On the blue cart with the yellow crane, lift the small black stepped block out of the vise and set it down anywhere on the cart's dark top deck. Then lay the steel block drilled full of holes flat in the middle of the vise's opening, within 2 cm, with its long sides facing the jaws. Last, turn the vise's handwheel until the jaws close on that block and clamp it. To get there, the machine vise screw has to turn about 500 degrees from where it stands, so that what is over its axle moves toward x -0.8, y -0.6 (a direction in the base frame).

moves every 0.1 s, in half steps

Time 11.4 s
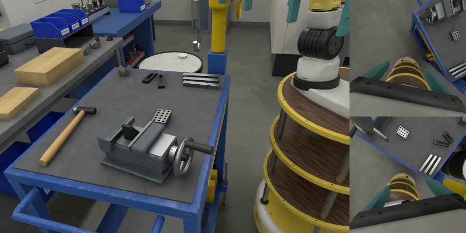C535 R544549463500600500451500587110e621496503 L572545388500600500452500587110e656498408

R502498501 L502498501500500500460
L489504500499498502460
L471512498499496504460
L444522495499492508500
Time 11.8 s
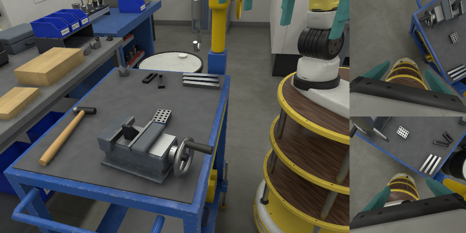C535 R544549463500600500451500587110e621496503 L567546388498600500450500586107e653498408

L422532494498490512500
L405538492497488514460
R504500501 L398540494497486514466
L398542494499486516500
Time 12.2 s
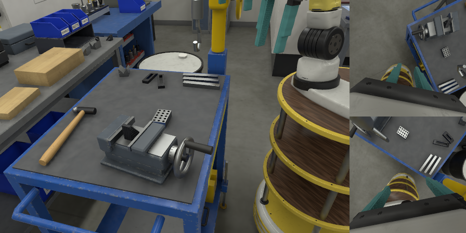C535 R544549463500600500451500587110e621496503 L546555387489599498442496581040e640502407

L398542494499486516500
L399540492499486516500
L396542494499486516500
L396542494500486517500
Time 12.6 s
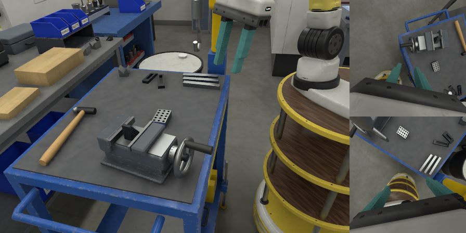C535 R544549464500600500451500587110e622496503 L523565385479598495434490574040e625509406

L398542494501486515500
L400544495501484515500
L399546497500484517500
L399546497499486521500
